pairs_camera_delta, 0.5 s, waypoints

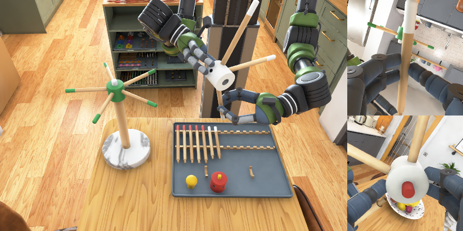R 98 -109 643, 44 66 -61, -70 -18 -69, 42, tips 0 -28 144, 12 31 147, -12 31 146. L 136 -28 736, -94 -9 32, -24 84 -48, 5, tips 0 11 144, 12 -11 146, -12 -11 146. Base. Camera 1762, 0 -72 -69

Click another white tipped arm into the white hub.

R: position x=+0 y=+0 z=+0 grip=-15 thumb thumb_x=+0 thumb_y=+29 thumb_z=-11 index index_x=+0 index_y=-25 index_z=-7 middle middle_x=+0 middle_y=-25 middle_z=-7 | L: position x=-2 y=-7 z=-8 rotation rx=+0.2 ry=-1.3 rz=+0.7 grip=-5 thumb thumb_x=+0 thumb_y=-24 thumb_z=-14 index index_x=+0 index_y=+22 index_z=-12 middle middle_x=+0 middle_y=+23 middle_z=-12 | base forward=+0 left=+0 turn_left=+0.0
